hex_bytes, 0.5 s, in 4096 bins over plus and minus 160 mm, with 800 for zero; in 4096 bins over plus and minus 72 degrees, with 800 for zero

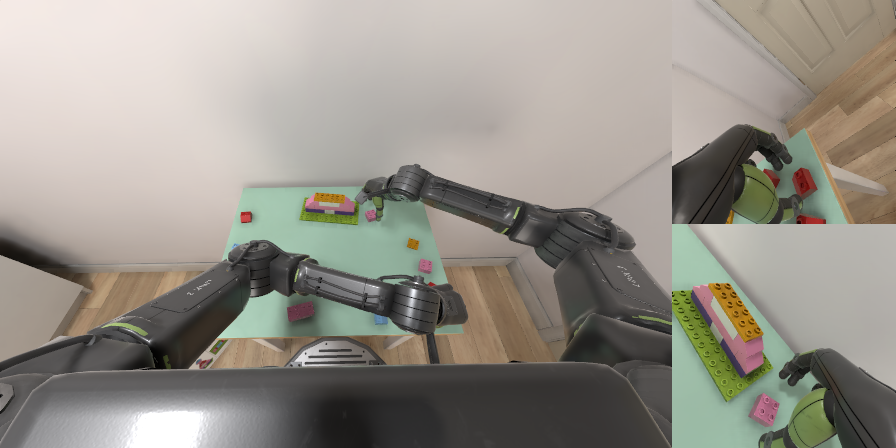R 114 542 443, 2 100 1, -31 0 95, 68, tips 15 5 126, 24 88 125, 6 87 125, -10 40 66, -21 39 60. L 219 543 121, -2 99 16, -99 0 -12, 37, tips 15 -21 125, 24 -73 125, 6 -73 125, -10 -40 66, -21 -39 59. Base. Head -1 55. Camera 1346, 0 82 57, 100 0 0

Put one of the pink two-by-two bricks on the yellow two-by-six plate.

8037F083580E8097ED72D8038457FF7FA7DD8018007DC7FD8008007F37FF8007F38008008008008008009B9800800800800800800800800800800800800800800800800800800800800
